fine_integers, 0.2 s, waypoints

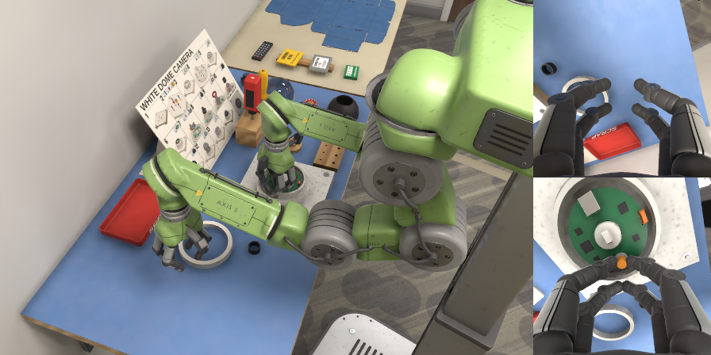R 424 -9 96, -1 0 -100, -99 17 1, 8, tips 18 -12 146, 18 12 147, -18 6 146, -18 -6 145. L 435 326 169, 0 0 -100, 26 97 0, 27, tips 19 22 147, 18 -22 146, -18 -21 146, -18 22 147. Base. Camera -39 723 1042, 38 -57 -72, -82 -57 2
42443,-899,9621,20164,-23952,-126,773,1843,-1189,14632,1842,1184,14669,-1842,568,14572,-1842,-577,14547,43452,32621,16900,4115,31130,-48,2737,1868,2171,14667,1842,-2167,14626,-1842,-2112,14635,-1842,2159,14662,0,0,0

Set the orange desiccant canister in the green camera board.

42427,-899,9560,20169,-23954,-139,990,1843,-1366,14637,1842,1368,14675,-1842,744,14581,-1842,-752,14556,43467,32617,16895,4115,31131,-55,2749,1866,2250,14645,1842,-2158,14631,-1842,-2072,14636,-1842,2135,14663,3,15,2
